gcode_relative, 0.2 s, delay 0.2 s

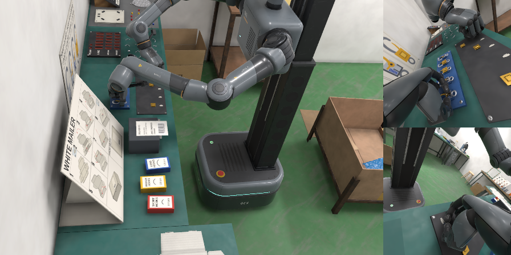R 503 -68 5, 0 -1 -100, -58 81 0, 0, tips 17 37 107, 24 52 109, 6 44 73, -13 41 65. L 669 133 19, -1 3 -100, -21 98 3, 1, tips 17 -34 108, 25 -59 109, 6 -44 66, -13 -42 59. Camera 687 1324 1040, -20 -69 -69, -98 17 11

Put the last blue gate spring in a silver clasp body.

T1 G91 G1 X0.2 Y0.0 Z2.4 A0.0 B0.0 C0.0 S0.6
T1 M100 (middle) 0.0 0.0 -1.2
T1 M100 (ring) 0.0 0.0 -1.0
T2 G91 G1 X0.1 Y0.0 Z1.9 A0.0 B0.0 C0.0 S4.2
T2 M100 (middle) 0.0 0.5 1.7
T2 M100 (ring) 0.0 0.3 1.2
